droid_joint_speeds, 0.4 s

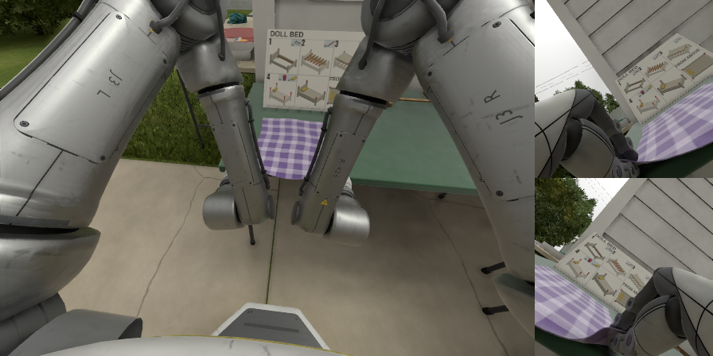R joints 121 14 -137 135 -153 105 -10, 555 -113 30, 72 -2 -69, 69 -1 72, 0, tips 16 38 135, 25 52 135, 7 54 137, -12 51 132. L joints 119 17 -133 135 -156 105 -16, 558 99 28, 72 -1 -70, -70 2 -72, 0, tips 15 -32 134, 23 -45 132, 7 -51 134, -11 -51 131. Torso joints 500. Base. Head 6 48. Camera 133 8 436, 66 7 -75, 11 -99 0

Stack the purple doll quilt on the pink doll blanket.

[0.00, 0.00, 0.00, 0.00, 0.00, 0.00, 0.00, 1.00, 0.009, 0.073, -0.039, -0.012, -0.039, -0.021, -0.002, -0.023, -0.013, 0.000, 0.000, 0.000, 0.00, 0.00, 0.00, 0.00, 0.00, 0.00, 0.00, 1.00, -0.001, 0.008, 0.005, 0.002, -0.005, 0.005, 0.000, 0.000, 0.003, 0.000, 0.000, 0.000, 0.000, 0.000, 0.000, 0.000, 0.00, 0.00]
